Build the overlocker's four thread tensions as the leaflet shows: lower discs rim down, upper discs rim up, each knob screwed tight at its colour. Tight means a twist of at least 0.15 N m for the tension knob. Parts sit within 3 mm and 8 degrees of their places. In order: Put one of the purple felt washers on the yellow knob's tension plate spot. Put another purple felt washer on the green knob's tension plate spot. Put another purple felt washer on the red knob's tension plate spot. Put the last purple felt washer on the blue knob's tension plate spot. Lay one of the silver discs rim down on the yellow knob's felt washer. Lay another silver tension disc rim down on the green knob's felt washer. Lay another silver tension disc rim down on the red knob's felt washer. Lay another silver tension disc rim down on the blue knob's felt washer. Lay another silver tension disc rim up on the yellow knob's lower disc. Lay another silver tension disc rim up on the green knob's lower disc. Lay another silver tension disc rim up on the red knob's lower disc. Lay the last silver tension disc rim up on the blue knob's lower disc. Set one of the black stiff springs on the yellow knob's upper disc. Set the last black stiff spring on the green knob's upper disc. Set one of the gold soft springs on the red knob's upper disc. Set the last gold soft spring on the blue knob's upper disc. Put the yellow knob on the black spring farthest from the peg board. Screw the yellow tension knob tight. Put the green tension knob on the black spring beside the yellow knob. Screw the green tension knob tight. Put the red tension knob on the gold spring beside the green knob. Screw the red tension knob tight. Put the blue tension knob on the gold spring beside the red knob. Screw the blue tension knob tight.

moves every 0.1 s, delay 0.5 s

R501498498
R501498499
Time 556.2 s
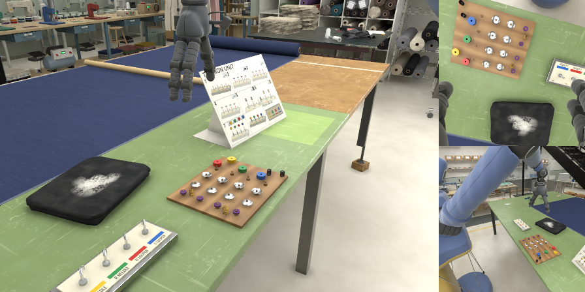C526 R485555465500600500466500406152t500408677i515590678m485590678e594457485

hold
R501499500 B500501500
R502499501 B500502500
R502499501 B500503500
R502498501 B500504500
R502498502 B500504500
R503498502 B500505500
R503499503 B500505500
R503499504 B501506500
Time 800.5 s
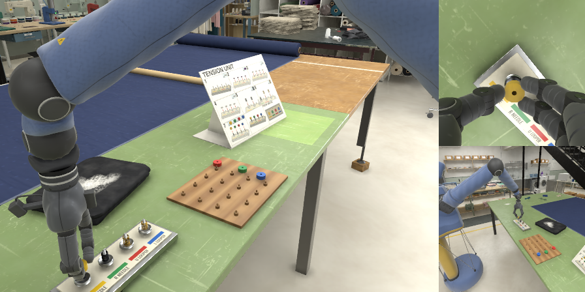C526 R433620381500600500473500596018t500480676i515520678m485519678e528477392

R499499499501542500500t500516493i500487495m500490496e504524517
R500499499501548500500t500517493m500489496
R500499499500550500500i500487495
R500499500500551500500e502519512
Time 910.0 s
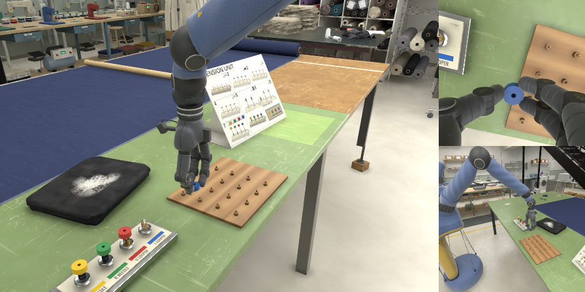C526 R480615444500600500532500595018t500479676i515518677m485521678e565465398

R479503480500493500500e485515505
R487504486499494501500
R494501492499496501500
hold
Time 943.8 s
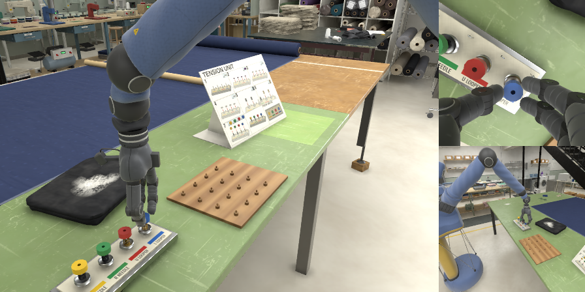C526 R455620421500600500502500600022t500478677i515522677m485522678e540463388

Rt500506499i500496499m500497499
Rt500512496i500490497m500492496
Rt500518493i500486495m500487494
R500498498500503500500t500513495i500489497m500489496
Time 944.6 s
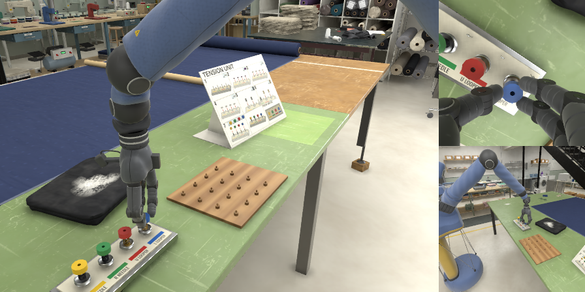C526 R455621421500600500502500600018t500478676i515518678m485517678e542466391

R499499499500553500500t500515494i500487495m500486495
R499499498500552500500e508523518
R499499499500553500500t500515494
R499499499500553500500
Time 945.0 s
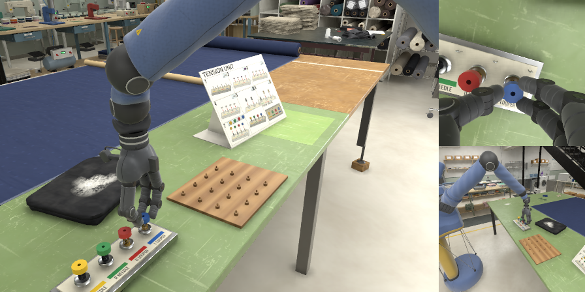C526 R455621421500600500540500592017t500478676i515517678m485517678e545468394

R499498499501553500500
R499499499501553500500e507524516
R500499499500551500500e509528518
R500498499500551500500
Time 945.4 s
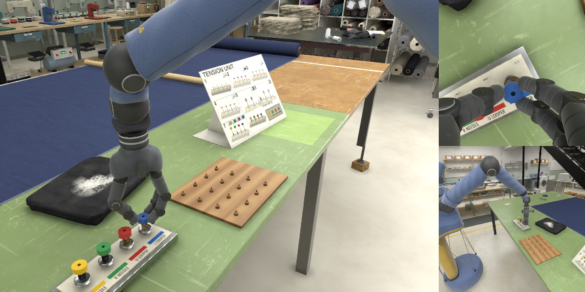C526 R455621421500600500593500537016t500479676i515517677m485517678e549475401

R500499499500551500500
R500498498501551500500e504519510
R500498498501550500500
R500499499500549500500
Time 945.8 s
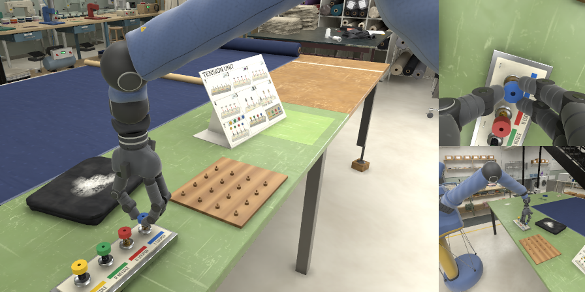C526 R455621421500600500592500460016t500479676i515517677m485516678e553483407

R501498499500550500500
R501498498501550500500e503516507
R501498498501551500500
R501498499500550500500
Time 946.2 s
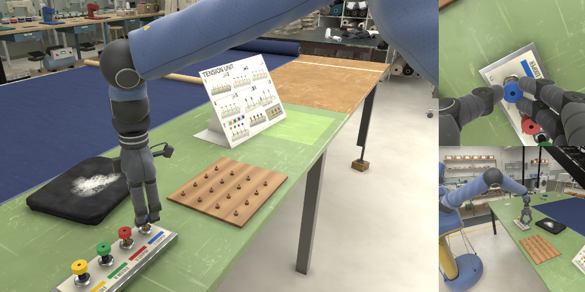C526 R455621421500600500540500408016t500478676i515517677m485516678e556491412

R501498499500549500500t500515494i500489496m500488495
R501498499500542500500t500511496i500492497m500491497e499506502
R501498499500532500500e496494497
R502498499500525500500t500513495i500490496m500489496
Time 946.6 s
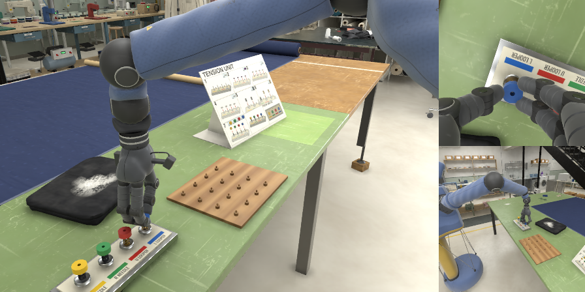C526 R455621421500600500467500406016t500478676i515516677m485516678e558497415

R502498499501524500500t500515494i500489496m500487495
R502498499501519500500t500516494i500488496e498501500
R502498499500513500500m500486495e496495497
R502498499500510500500
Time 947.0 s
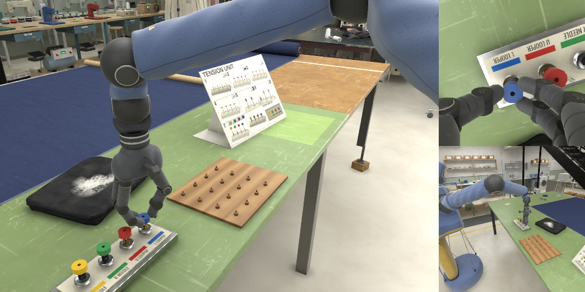C526 R455621421500600500417500445016t500478676i515517677m485517678e560500417

R501498499501496500500i500488495e498506502
hold
hold
R501498499500501500500
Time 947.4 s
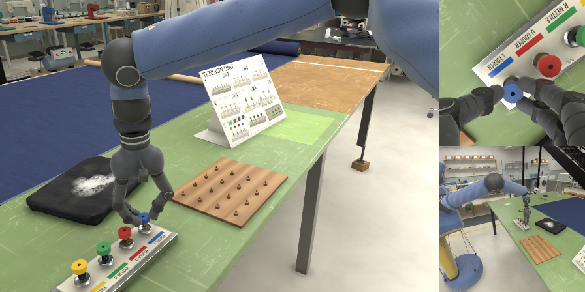C526 R455621421500600500404500472016t500478676i515517677m485517678e559498416

hold
Rt500508497i500493497m500492497
Rt500501500i500499500m500499500
Rt500499500i500501500m500501500
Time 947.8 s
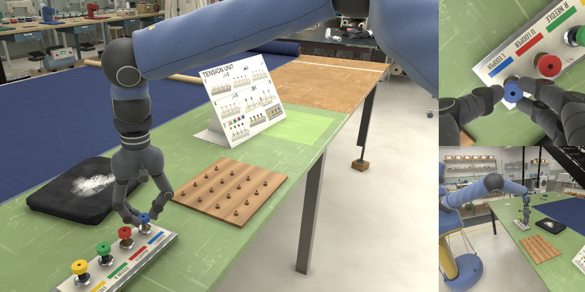C526 R455621421500600501405500470016t500479676i515517678m485517678e560498416

Rt500498500i500503500m500503500
Rt500497500i500504500m500503500
Rt500497500m500503500
Ri500503500m500503500
Rt500501500m500502500
hold
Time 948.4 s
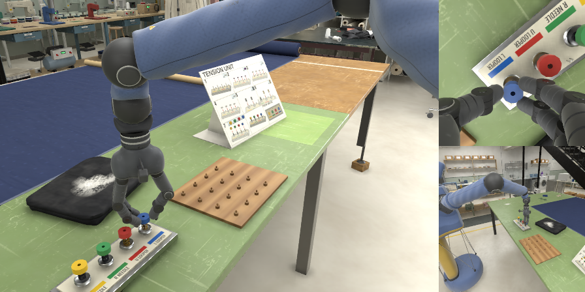C526 R455620421499600501404500471019t500477676i515518678m485518679e560498416

Rt500501500i500502500m500503500
R501495498t500493500i500508500m500509500
R501490498t500491500i500510500m500510499e497492496
R501481498t500492500i500508500e496483492
